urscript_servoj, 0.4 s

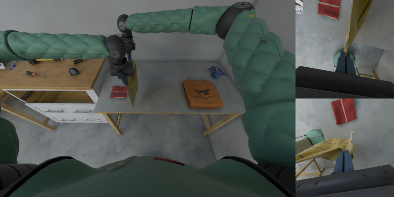R joints 99 14 -100 88 103 -84 -17, 775 128 1153, -9 0 -100, 100 0 -9, 2. L joints 96 48 -94 135 86 -87 86, 557 131 1152, 11 0 -99, -1 -100 0, 2. Torso joints 802. Base. Head 0 53. Camera 141 4 1553, 60 0 -80, 0 -100 0
servoj([1.7239, 0.2461, -1.7424, 1.5398, 1.8044, -1.4602, -0.3042]) # right
rq_move(249) # right
servoj([1.6706, 0.8460, -1.6490, 2.3607, 1.4991, -1.5191, 1.5088]) # left
rq_move(251) # left
set_torso([0.802])
set_base([0.000, 0.000, 0.0000])
set_head([0.0001, 0.9192])

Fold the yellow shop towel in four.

servoj([1.7243, 0.2457, -1.7428, 1.5397, 1.8030, -1.4594, -0.3031]) # right
rq_move(255) # right
servoj([1.6709, 0.8464, -1.6489, 2.3619, 1.4991, -1.5195, 1.5108]) # left
rq_move(255) # left
set_base([0.000, 0.000, 0.0004])
set_head([-0.0013, 0.9187])
